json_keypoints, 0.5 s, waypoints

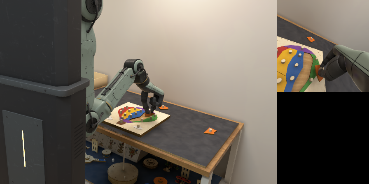R 500 -132 83, 0 0 -100, 80 -60 0, 0, tips 19 42 148, 22 68 150, 8 53 79, -13 50 70. Base. Camera -655 -477 579, 89 32 -32, 36 -93 8
{"arm": {"points": [499.9, -131.5, 203.3, 492.5, -125.7, 83.2, 508.5, -137.8, 83.3], "thumb": [19.4, 41.8, 148.2], "index": [21.7, 68.3, 149.9], "middle": [8.5, 53.2, 78.8], "ring": [-13.4, 50.0, 69.7]}, "base": [0.0, 0.0, 0.000]}

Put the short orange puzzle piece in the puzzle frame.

{"arm": {"points": [483.6, -76.0, 194.5, 479.6, -67.0, 74.4, 487.8, -85.3, 74.5], "thumb": [20.2, 47.5, 146.6], "index": [22.3, 63.6, 148.6], "middle": [8.4, 52.7, 79.2], "ring": [-13.4, 50.1, 69.6]}}
